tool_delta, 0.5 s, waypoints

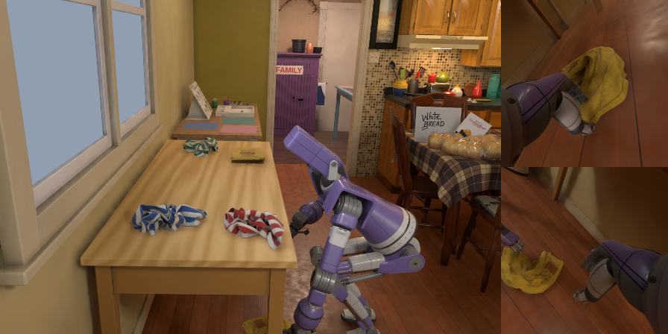R 192 1107 1944, 0 100 0, -93 0 -36, 51, tips 15 13 124, 21 80 126, 4 80 126, -13 81 122. L 199 1423 1630, -3 100 4, 55 5 -83, 47, tips 15 -16 124, 21 -78 125, 4 -78 125, -13 -79 122. Base. Camera 1450, 1 30 95, 100 -2 0

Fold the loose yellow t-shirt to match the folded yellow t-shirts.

R500500500500500500501t500500500i500500500r500500500 L502499514497500477501t500500500i500500500m500500500r500500500 B500500500
